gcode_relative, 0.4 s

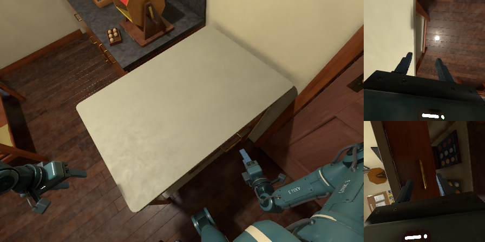R 243 -443 751, 81 -33 -48, -52 -3 -85, 60. L 490 124 957, 0 -17 -99, 10 98 -17, 60. Base. Camera 209 -175 1505, 41 -17 -90, -56 -83 -9

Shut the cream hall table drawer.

T1 G91 G1 X-26.8 Y-2.0 Z13.4 A0.2 B-0.4 C0.0 S71.0
T2 G91 G1 X0.0 Y0.0 Z0.0 A0.0 B0.0 C0.0 S70.8
